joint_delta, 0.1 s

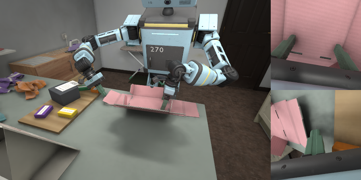R joints 85 64 -77 94 110 -62 12, 491 -293 872, 4 57 -82, 13 -82 -56, 0. L joints 74 24 -60 101 62 -96 -22, 469 65 866, 2 -21 -98, -100 -8 0, 89. Torso joints 444. Base. Camera 1114 113 1305, -83 -27 -49, -31 95 -1

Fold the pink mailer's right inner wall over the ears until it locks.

R501502500504499500502500 L527499520529525461528499 B500500500
